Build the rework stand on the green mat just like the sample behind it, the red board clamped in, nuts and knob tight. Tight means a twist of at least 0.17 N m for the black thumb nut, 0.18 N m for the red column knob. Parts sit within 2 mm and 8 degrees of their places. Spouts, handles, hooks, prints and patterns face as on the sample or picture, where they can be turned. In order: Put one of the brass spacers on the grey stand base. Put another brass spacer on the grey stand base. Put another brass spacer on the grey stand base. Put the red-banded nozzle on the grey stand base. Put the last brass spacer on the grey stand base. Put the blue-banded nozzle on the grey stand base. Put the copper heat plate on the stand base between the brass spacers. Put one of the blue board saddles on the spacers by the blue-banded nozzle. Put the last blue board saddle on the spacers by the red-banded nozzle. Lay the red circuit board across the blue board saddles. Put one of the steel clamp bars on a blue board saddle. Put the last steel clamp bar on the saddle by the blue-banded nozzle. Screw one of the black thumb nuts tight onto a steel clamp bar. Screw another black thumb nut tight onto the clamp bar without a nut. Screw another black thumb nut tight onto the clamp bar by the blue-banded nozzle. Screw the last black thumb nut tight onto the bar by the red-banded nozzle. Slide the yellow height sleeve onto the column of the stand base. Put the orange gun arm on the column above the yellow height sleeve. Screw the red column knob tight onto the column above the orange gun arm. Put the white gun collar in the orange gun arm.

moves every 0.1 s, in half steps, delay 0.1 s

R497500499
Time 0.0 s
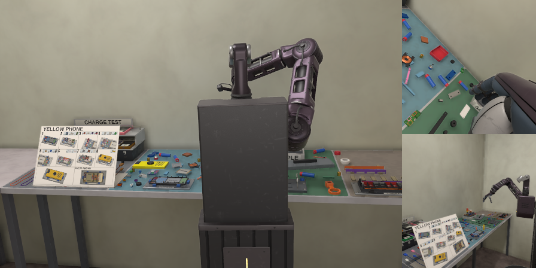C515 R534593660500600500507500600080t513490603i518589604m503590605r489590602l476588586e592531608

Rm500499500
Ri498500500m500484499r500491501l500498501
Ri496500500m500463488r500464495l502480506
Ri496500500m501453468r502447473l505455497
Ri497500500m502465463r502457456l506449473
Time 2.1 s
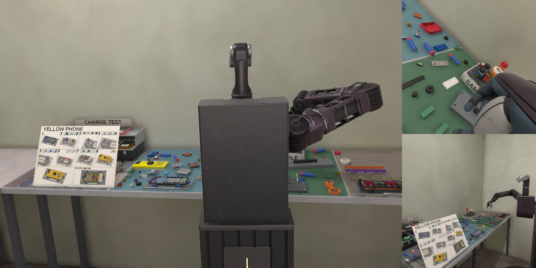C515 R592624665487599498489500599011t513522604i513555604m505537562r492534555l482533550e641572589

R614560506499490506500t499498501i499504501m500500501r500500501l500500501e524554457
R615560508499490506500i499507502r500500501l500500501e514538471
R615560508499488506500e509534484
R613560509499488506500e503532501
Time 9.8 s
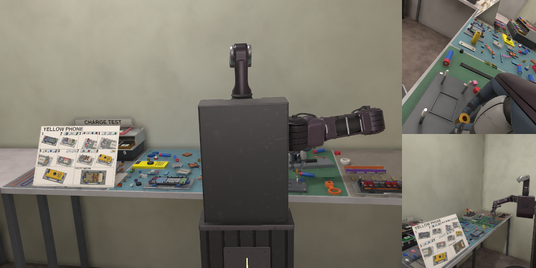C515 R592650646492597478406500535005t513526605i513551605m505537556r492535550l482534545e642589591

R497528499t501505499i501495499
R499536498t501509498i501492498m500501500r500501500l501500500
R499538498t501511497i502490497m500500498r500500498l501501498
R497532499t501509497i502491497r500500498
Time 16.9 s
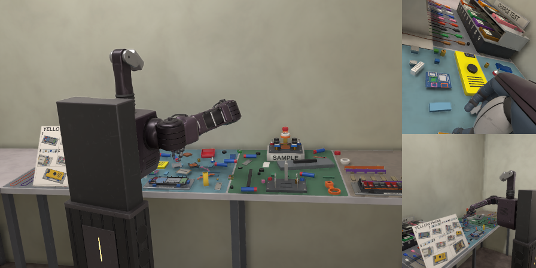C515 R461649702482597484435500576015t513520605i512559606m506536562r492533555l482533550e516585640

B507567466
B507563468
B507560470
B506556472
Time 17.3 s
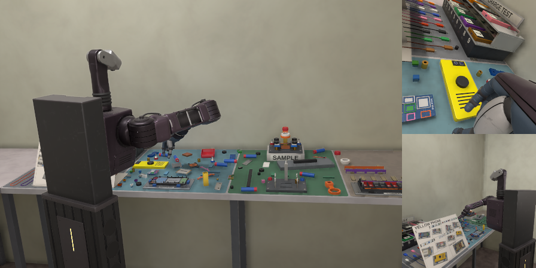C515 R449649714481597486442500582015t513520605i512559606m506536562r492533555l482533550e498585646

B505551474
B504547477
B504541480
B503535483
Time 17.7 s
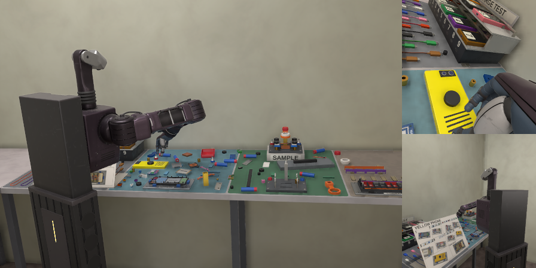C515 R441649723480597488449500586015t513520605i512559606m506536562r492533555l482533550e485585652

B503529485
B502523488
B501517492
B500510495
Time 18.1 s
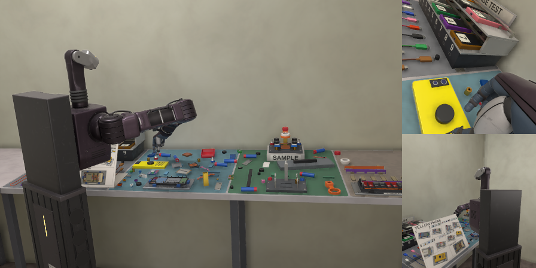C515 R437649729479597488452500588015t513520605i512559606m506536562r492533555l482533550e478585655

B500504498
hold
hold
hold
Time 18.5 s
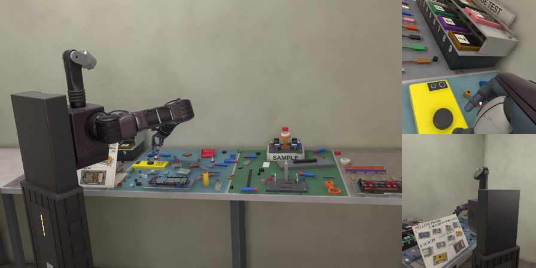C515 R436649729479597489453500588015t513520605i512559606m506536562r492533555l482533550e478585655

hold
R485502520500502500500
R474506543
R461512563500504500500
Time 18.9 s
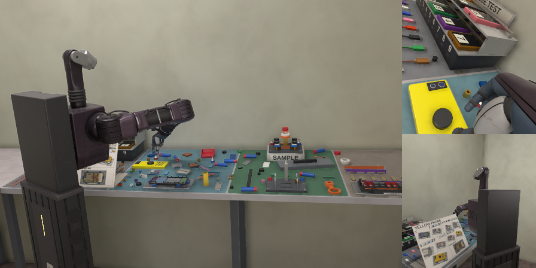C515 R434649732479597489453500589015t513520605i512559606m506536562r492533555l482533550e475586659

R455516572500506500500
R453516573
R459518564502504499500e438524555
R472526541502504499500
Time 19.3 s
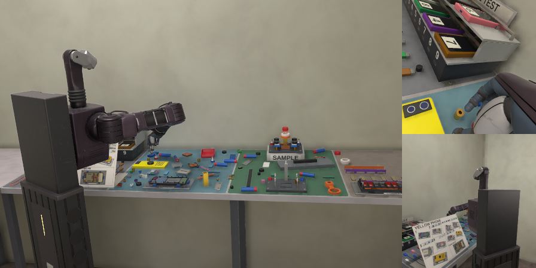C515 R426653747478597489456500590015t513520605i512559606m506536562r492533555l482533550e463592671

R488532518
R498524504
hold
hold
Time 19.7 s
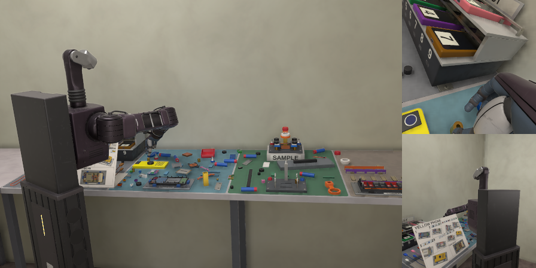C515 R424658751478597490457500590015t513520605i512559606m506536562r492533555l482533550e459596673

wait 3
R499500498
hold
R499500498
hold
hold
R499506498
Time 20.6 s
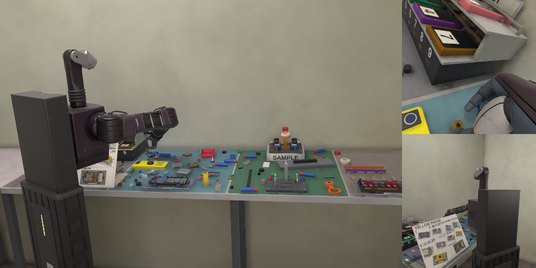C515 R424658750478597490457500590015t513520605i512559606m506536562r492533555l482533550e460596673

R501512497
R501520497
R499524498
R497522499
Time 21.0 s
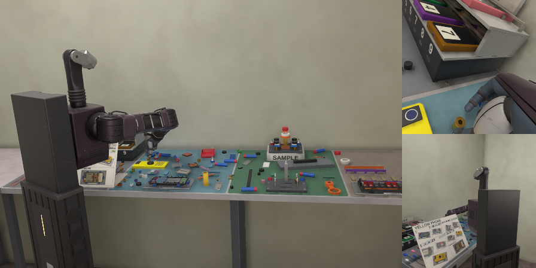C515 R424661750478597490457500590015t513520605i512559606m506536562r492533555l482533550e459599673

R497514499
hold
hold
hold
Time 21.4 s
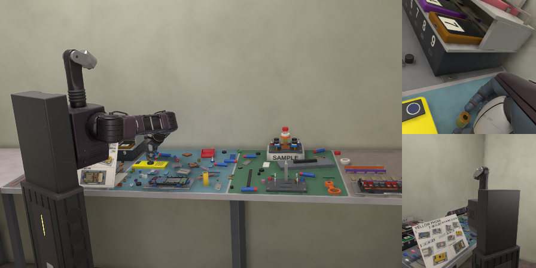C515 R424664750478597490457500590015t513520605i512559606m506536562r492533555l482533550e459600673

Rt500506500i501493500
R498498501
Rt500505500i500493500
Rt500503499i500496499
Rt500507498i501492498m500500499r500500499l500500499
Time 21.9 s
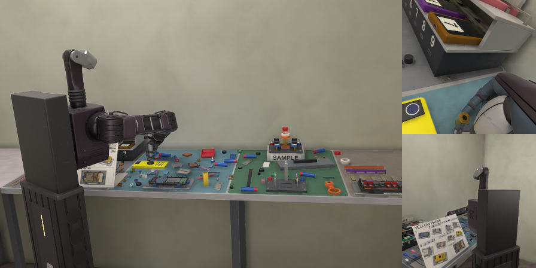C515 R424664750478597490457500590006t513526605i513552606m506537562r492533555l482533550e458600673

Rt500502500i500499500m500500501r499500500l500500501
Ri500498500
Rt501505499i501494498m499500500l500501500
Rt501508498i501491497m500500497r500500498l500500498
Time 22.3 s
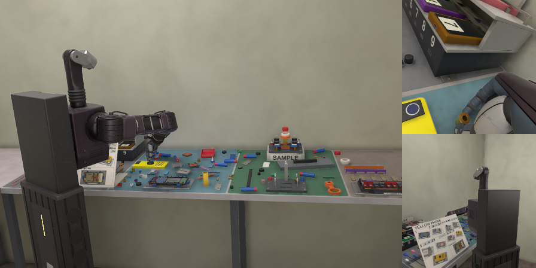C515 R424664750478597490457500590005t512526605i513551606m506536563r491533555l482533550e458600673

Rt501505498i501494498
Rt501504499i501497499m500500497r501500497l501500498
R499482498500502500500t500502499i500498499m500500498l501500498
R501452497500508500500r500501499
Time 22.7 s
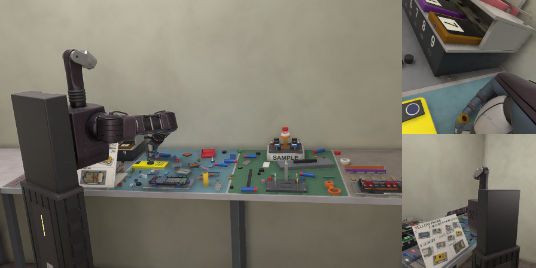C515 R424664750478597490457500590005t513526605i513550605m505537559r492533553l482533548e459599673

R519438482500516500500t500504499i500496499e535430481
R553448454500524500500t501507498i501494498m500500499r500501499l500501499
R582466432500528500500t501510497i501491497m500500497r500500498
R595480422500530500500r500500498l500500498
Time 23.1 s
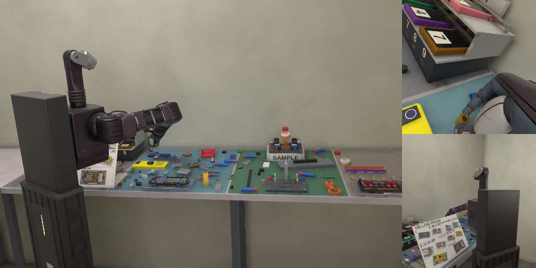C515 R432653744477597493470500595004t513526604i513550605m506537558r492534552l482534546e470584664

R594490421497530499500r500500498l500500498e550438429
R594492421497532499500t501510497i501491497m500500498r500500498e547452424
R594492421498532501500m500500498r500501498l500501498e551478412
R595494420498530501500e555508396
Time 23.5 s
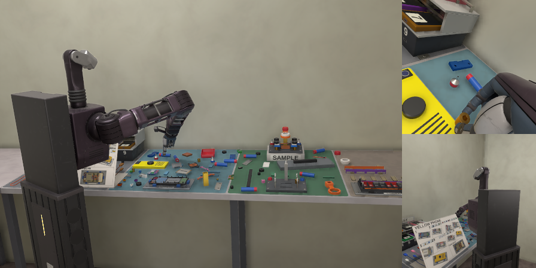C515 R452651728476597498493500600004t513527604i513550605m506537555r492534549l482534544e481575647

R594494421499530498500e550526390
R594494421499532498500m500501499r499501499e540526389
R593492424499532498500e528522396
R592492422497530499500e518518400
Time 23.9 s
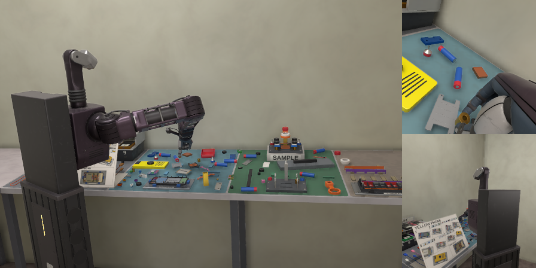C515 R473649712476597504515500599004t513527604i513550605m506537553r492535548l482535543e490580624

R594492421497530499500e510510406
R594492421500532500500e503504413
R593494424500530500500e498502419
R595494422499530498500
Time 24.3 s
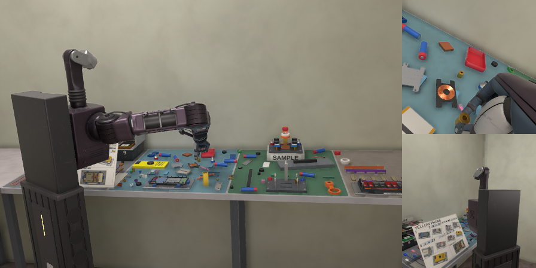C515 R493648695477597508538501593004t513527604i513550605m506538553r491536547l482535543e492581606

R595492422499530498500
R592492422499532498500
R592492422500532500500
R595492422498530501500e489506456
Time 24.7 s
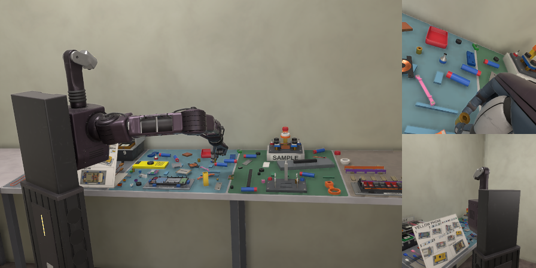C515 R514647679480597513557501582004t513527604i513550605m506538553r491536547l482535543e490584592

R595494422497530499500e490500468
R593492424499532498500
R595492422499532498500
R593492424500530500500
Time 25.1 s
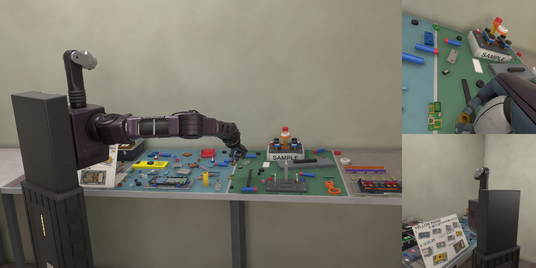C515 R535645663483597517574502567004t513527604i513550605m506538553r491536547l482535543e488585586

R593492424500530500500
R593492424499530498500
R591494425497530499500e507504524
R588496427497530499500e509508535
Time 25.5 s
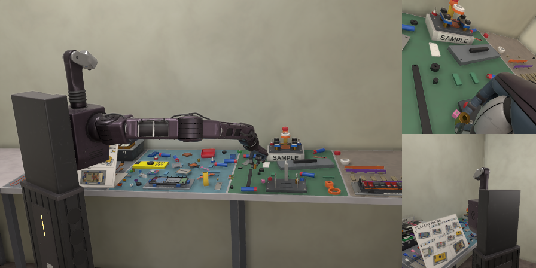C515 R555644647486597520587502549004t513527604i513550605m506538553r491536547l482535543e489586588

R571506441499526498500e511514541
R544524465499518498500
R519526485499510498500
R505514497
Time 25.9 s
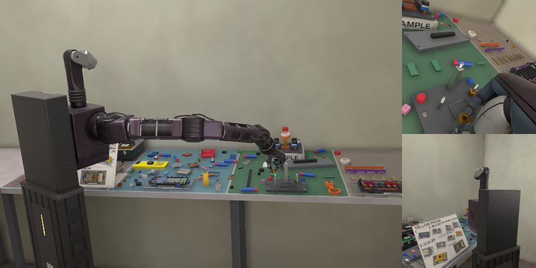C515 R569647636489597521594503535004t513527604i513550605m506538553r491536547l482535543e491590595

hold
hold
hold
R496498501
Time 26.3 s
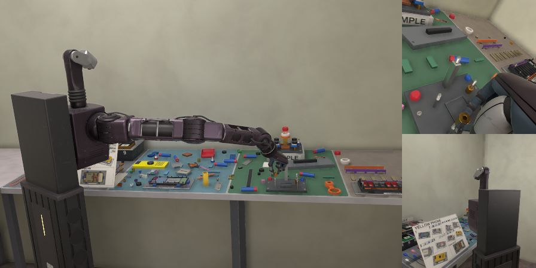C515 R569648636490597521594503534004t513527604i513550605m506538553r491536547l482535543e491590595

R496500501
R495504503502500496500
R495506506503500493500
R495508503
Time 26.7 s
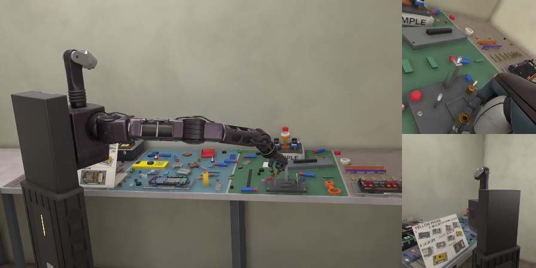C515 R569649637492597522594500534004t513527604i513550605m506538553r491536547l482535543e490590594

R497506499
R497508499
R497510499
R496520501
